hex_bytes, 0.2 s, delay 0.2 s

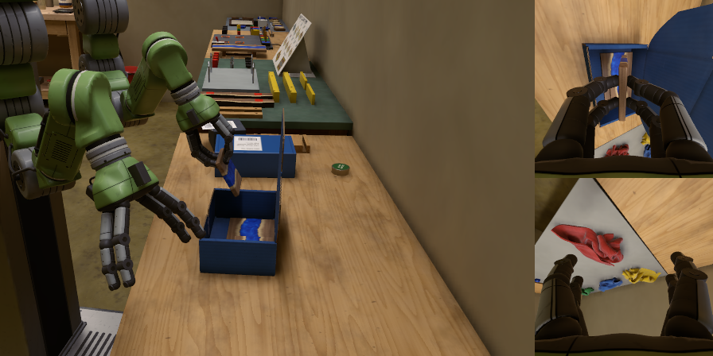R -146 409 604, 45 85 -28, 53 0 85, 126, tips 18 -74 147, 18 74 147, -18 74 147, -18 -74 147. L -85 417 1005, 47 88 -1, 88 -47 -2, 4, tips 18 9 145, 18 -12 146, -18 -12 146, -18 9 146. Base. Camera 603, 2 42 91, 100 -4 0

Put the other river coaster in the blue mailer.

8028057FA800800800000800800800800800800800800800800800800803802800800800800FFF800800800800800800800800800800800800800800800
